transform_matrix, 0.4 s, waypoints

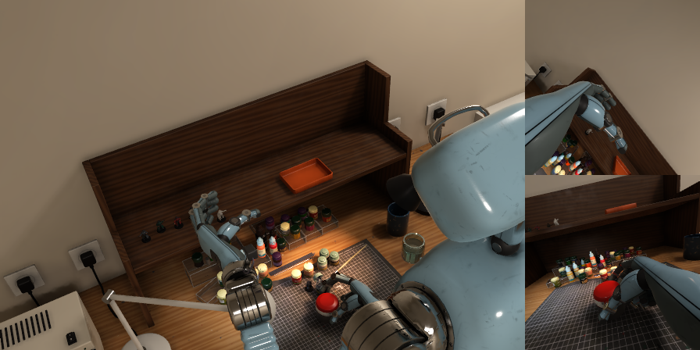R 446 27 46, 28 74 -61, 95 -29 9, 75, tips 17 43 128, 26 134 128, 6 134 128, -9 63 61, -22 61 54. L 486 232 476, 51 -86 0, -86 -51 0, 90, tips 16 -36 127, 25 -142 127, 6 -143 127, -11 -143 123, -28 -146 106. Camera -303 479 1234, 71 -29 -64, -45 -89 -10
right matrix: 0.116 0.952 0.284 0.446 0.608 -0.295 0.738 0.027 0.786 0.087 -0.612 0.046; gripper: 0.075; thumb: 0.017 0.043 0.128; index: 0.026 0.134 0.128; middle: 0.006 0.134 0.128; ring: -0.009 0.063 0.061; little: -0.022 0.061 0.054
left matrix: -0.001 -0.862 0.507 0.486 0.001 -0.507 -0.862 0.232 1.000 0.000 0.001 0.476; gripper: 0.090; thumb: 0.016 -0.036 0.127; index: 0.025 -0.142 0.127; middle: 0.006 -0.143 0.127; ring: -0.011 -0.143 0.123; little: -0.028 -0.146 0.106

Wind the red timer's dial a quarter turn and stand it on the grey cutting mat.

right matrix: 0.117 0.952 0.283 0.445 0.608 -0.294 0.737 0.024 0.785 0.086 -0.613 0.054; gripper: 0.081; thumb: 0.016 0.040 0.127; index: 0.025 0.138 0.127; middle: 0.006 0.138 0.127; ring: -0.010 0.063 0.068; little: -0.020 0.060 0.058
left matrix: 0.000 -0.862 0.507 0.486 0.001 -0.507 -0.862 0.232 1.000 0.000 0.001 0.476; gripper: 0.091; thumb: 0.016 -0.035 0.127; index: 0.025 -0.142 0.128; ring: -0.011 -0.142 0.122
